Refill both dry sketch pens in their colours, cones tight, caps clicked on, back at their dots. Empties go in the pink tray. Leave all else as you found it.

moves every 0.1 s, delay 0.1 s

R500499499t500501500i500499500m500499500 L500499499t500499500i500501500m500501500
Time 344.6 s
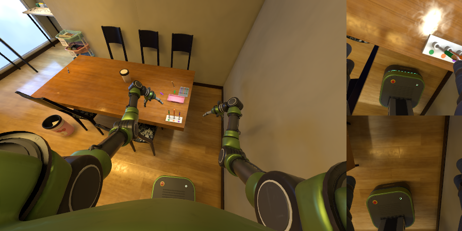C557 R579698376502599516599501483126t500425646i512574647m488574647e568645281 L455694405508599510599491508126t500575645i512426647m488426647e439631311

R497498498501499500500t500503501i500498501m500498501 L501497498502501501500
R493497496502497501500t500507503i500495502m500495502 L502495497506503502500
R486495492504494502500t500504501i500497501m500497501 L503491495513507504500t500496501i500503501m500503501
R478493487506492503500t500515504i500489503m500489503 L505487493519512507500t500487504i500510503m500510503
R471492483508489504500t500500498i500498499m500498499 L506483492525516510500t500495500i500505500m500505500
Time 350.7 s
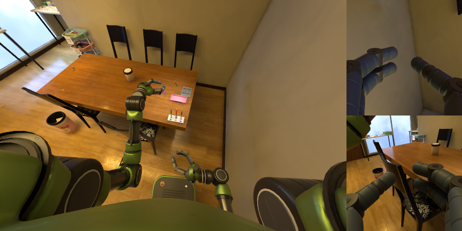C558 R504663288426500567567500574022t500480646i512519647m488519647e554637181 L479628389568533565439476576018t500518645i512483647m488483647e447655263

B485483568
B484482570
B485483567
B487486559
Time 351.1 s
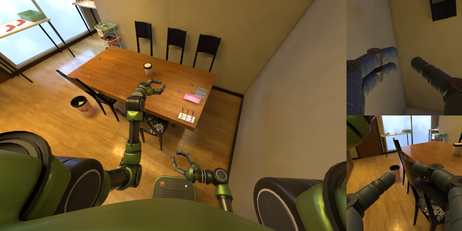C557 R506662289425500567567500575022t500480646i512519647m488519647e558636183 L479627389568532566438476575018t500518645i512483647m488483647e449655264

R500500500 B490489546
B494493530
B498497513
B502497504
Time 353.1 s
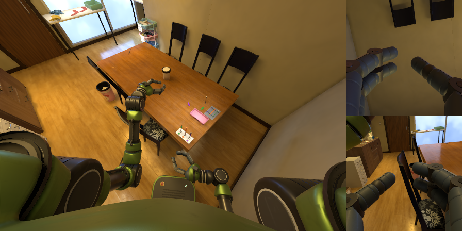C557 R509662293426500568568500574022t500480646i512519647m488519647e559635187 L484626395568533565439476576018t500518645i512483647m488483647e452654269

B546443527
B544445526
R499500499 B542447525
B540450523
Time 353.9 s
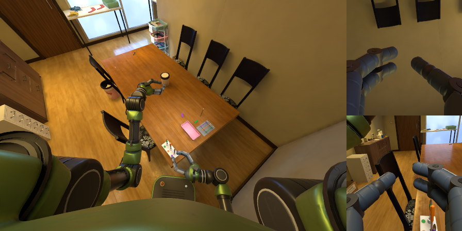C557 R508664290426500568568500574022t500480646i512519647m488519647e558638182 L483629391568533565439476576018t500518645i512483647m488483647e451657265

B523471514
B518477511
B513483508
B509488505
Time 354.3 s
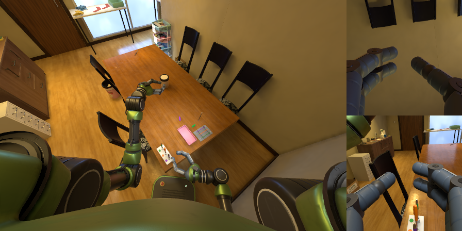C557 R506661285426500568568500574022t500480646i512519647m488519647e556635178 L481626386568533565439476576018t500518645i512483647m488483647e449654260

hold
hold
hold
hold
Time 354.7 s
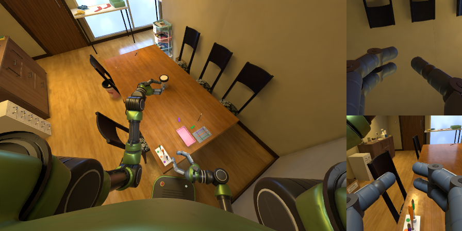C557 R504662290427500569569500573022t500480646i512519647m488519647e552635182 L481627391569533564441476577018t500518645i512483647m488483647e446654266

hold
hold
hold
hold
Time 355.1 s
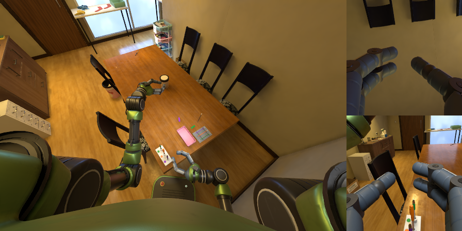C557 R505663287427500569569500573022t500480646i512519647m488519647e554637179 L482628388569533564440476576018t500518645i512483647m488483647e448656263

hold
hold
hold
R500503499e500503500 L500503499e500503500
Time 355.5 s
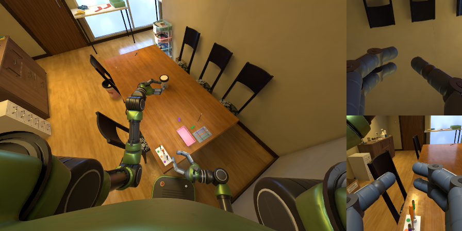C557 R505660289426500567567500574022t500480646i512519647m488519647e556633182 L480624390568533566439476575018t500518645i512483647m488483647e449652265

R500507499e500508500 L500507499e500508500
R500514499e500514500 L500513499e500514500
R500519499e500520500 L500518499e500520500
R500524499e500524500 L500524499e500524500
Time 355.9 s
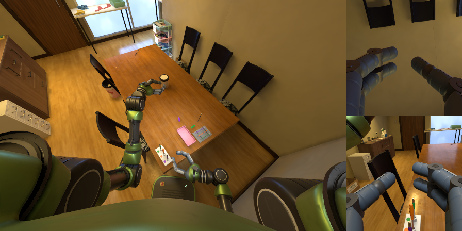C557 R503663290428500569569500572022t500480646i512519647m488519647e551637183 L480628392570533564441476577018t500518645i512483647m488483647e445656267

R500529499e500527501 L500529499e500527498
R500533500e500528502 L500533499e500528497
R500531500e500528501 L500531499e500527498
R500528499e500527501 L500528499e500527499
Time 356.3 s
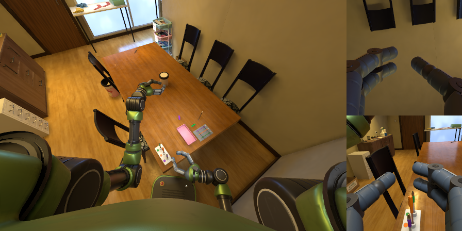C557 R503665287428500569569500572022t500480646i512519647m488519647e551638179 L480630389570533564441476577018t500518645i512483647m488483647e446656263

R500526499e500526500 L500526499e500527500
R500527499e500527500 L500526499e500527500
R500526499e500527500 L500526499e500527501
R500527499e500527500 L500526499e500527500
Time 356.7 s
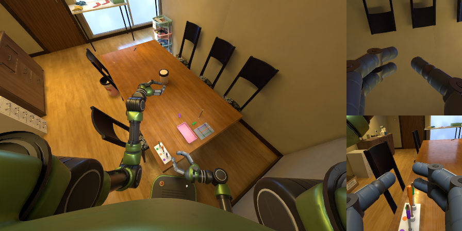C557 R506666288428500569569500572022t500480646i512519647m488519647e554638180 L484631389570533564441476577018t500518645i512483647m488483647e449657264

R500525499e500526500 L500525499e500527501
R500527499e500527500 L500526499e500527500
R500526499e500527500 L500526499e500527501
R500527499e500527500 L500527499e500527500
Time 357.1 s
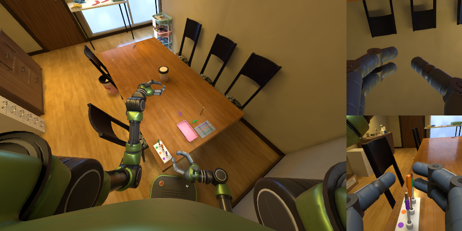C557 R505667291428500569569500572022t500480646i512519647m488519647e553640184 L482632393570533564441476577018t500518645i512483647m488483647e448658267

R500526499e500527500 L500526499e500527501
R500526499e500527500 L500526499e500527500
R500527499e500527500 L500526499e500527500
R500527499e500527500 L500526499e500527500
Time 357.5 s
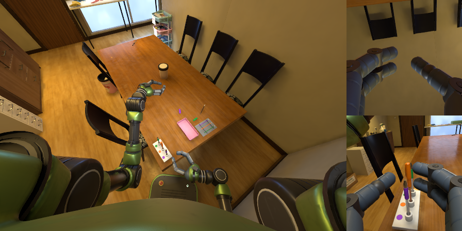C557 R508663289427500568568500573022t500480646i512519647m488519647e557635182 L483628390569533565440476576018t500518645i512483647m488483647e451654265

R500527499e500527500 L500526499e500527500
R500526500e500527500 L500526499e500527501
R500526500e500527500 L500526500e500527501
R500526500e500527500 L500527500e500527500
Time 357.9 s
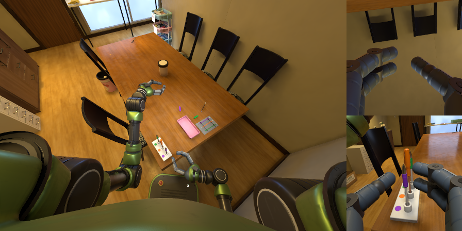C557 R504666290427500568568500573022t500480646i512519647m488519647e554638183 L480630391569533565440476576018t500518645i512483647m488483647e447657265

R500526499e500527500 L500526499e500527500
R500527499e500527500 L500527499e500527500
R500525499e500527499 L500525499e500527501
R500522499e500526499 L500521499e500527503
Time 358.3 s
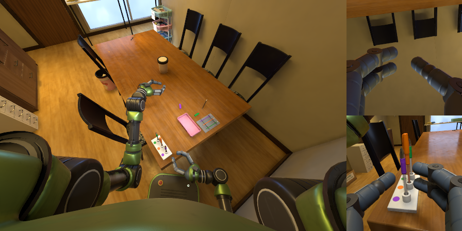C556 R509663291426500567567500574022t500480646i512519647m488519647e560636185 L484628393568533565439476576018t500518645i512483647m488483647e452654266

R500516499e500522498 L500516499e500522503
R500510499e500514499 L500509499e500515502
hold
L500501499
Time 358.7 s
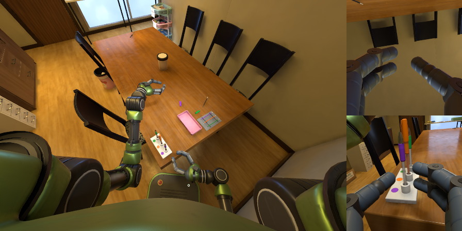C556 R504661289426500568568500574022t500480646i512519647m488519647e554634182 L479625391569533565439476576018t500518645i512483647m488483647e447653265

hold
hold
R497501502
R494500505
R488500510
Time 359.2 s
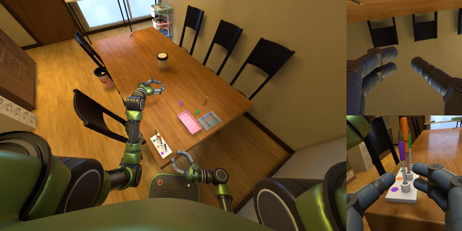C556 R503660290426500568568500574022t500480646i512519647m488519647e554634182 L479625391569533565439476576018t500518645i512483647m488483647e447653266

R484499514
R480499516500499500500
R479499517
R480499516
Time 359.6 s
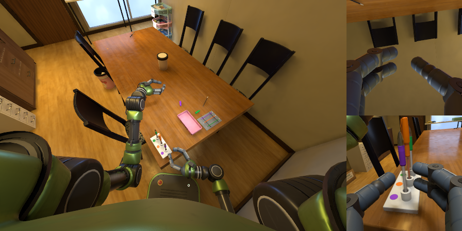C556 R498660294426500567567500574022t500480646i512519647m488519647e564637187 L479625391569533565439476576018t500518645i512483647m488483647e447653266

R482499515
R484499513
R487500511
R490500508
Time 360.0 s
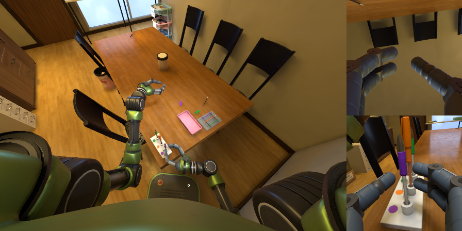C557 R492662301426500567567500574022t500480646i512519647m488519647e570643195 L480628392569533565440476576018t500518645i512483647m488483647e447656267

R493500505
R496500502
hold
hold
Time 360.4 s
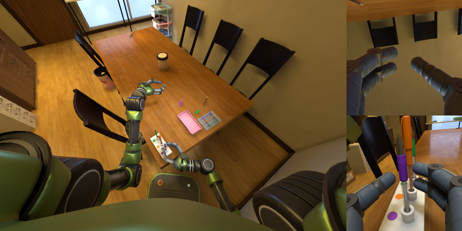C557 R490663303426500568568500574022t500480646i512519647m488519647e572645199 L480628392569533565440476576018t500518645i512483647m488483647e447656267

hold
Rt500505500i500495500m500495500
hold
Rt500505500i500495500m500495500
Rt500505500i500495500m500495500
Rt500505500i500495500m500495500
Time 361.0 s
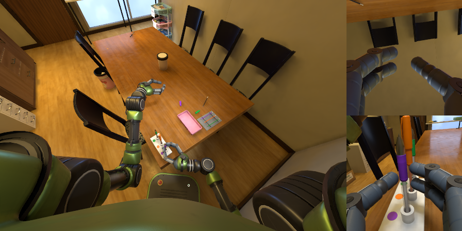C557 R490663303426500568568500574013t500484646i512515647m488515647e572645199 L480628392569533565440476576018t500518645i512483647m488483647e447656267

Rt500505500i500495500m500495500
Rt500501500i500499500m500495500
Rt500505498i500496499m500497499
Rt500511494i500492496m500493496
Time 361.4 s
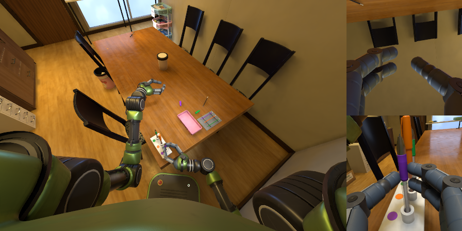C557 R490663303426500568568500574008t500487646i512512647m488511647e572645199 L480628392569533565440476576018t500518645i512483647m488483647e447656267

Rt500517491i500487494m500488494
Rt500517492i500486494m500487494
hold
Rt500515493i500486494
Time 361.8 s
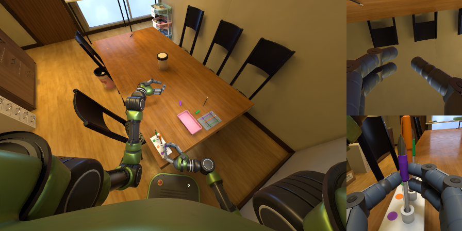C557 R490663303426500568568500574005t500489644i512511647m488511646e572645199 L480628392569533565440476576018t500518645i512483647m488483647e447656267

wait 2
R500496499 L501504501
R500492499 L502510503
R500485500 L503520506
R501480502501500500500 L504527508
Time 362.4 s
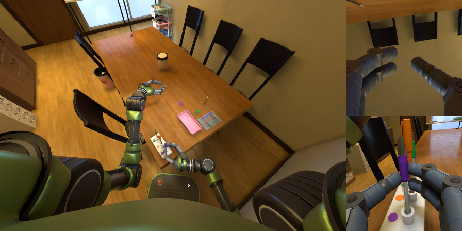C556 R489658301426500567567500574005t500489644i512511647m488511646e571642197 L479627391569533565439476576018t500518645i512483647m488483647e447653265

R503476508503501499500 L505531509
R507475517505502497500 L505531509
R511477532509503494500 L504525507500499500500
R515480544512504491500 L503517505
